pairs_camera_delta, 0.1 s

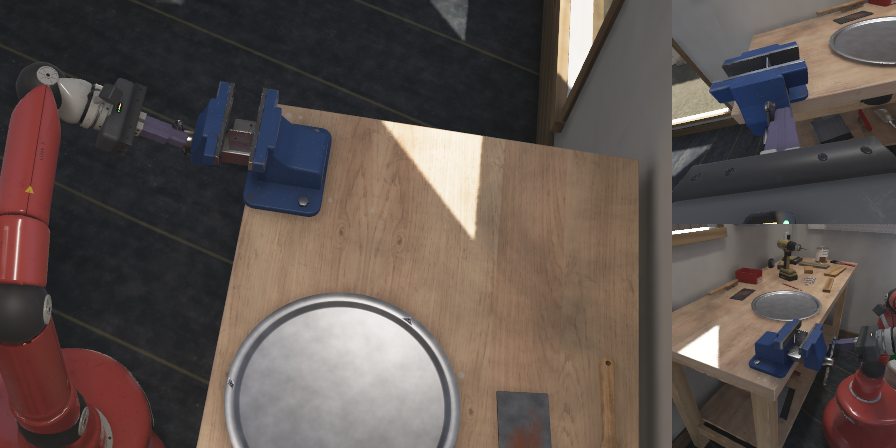R -251 -136 1709, 88 32 34, -13 87 -47, 0. Camera 2435, 8 -47 -88

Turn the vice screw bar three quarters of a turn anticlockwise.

position x=+3 y=-14 z=+0 rotation rx=+0.1 ry=+0.3 rz=-0.2
